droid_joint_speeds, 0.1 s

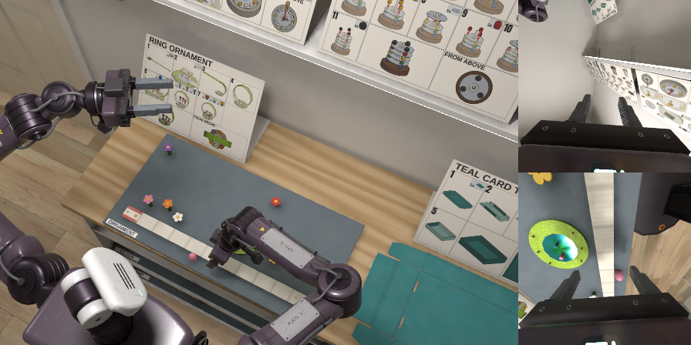R joints 86 28 -105 105 -55 -3 75, 417 15 884, 0 34 -94, -100 0 0, 92. L joints 119 76 -74 117 -26 24 117, 472 117 1486, 50 -87 0, 87 50 0, 50. Torso joints 756. Base. Camera -43 -370 2398, 43 23 -87, 46 -89 -1

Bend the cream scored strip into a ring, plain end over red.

[-0.01, 0.01, 0.00, 0.01, 0.02, -0.02, -0.02, 0.47, 0.00, -0.01, 0.00, -0.01, 0.00, 0.00, 0.00, 0.54, -0.001, 0.000, 0.000, 0.00]
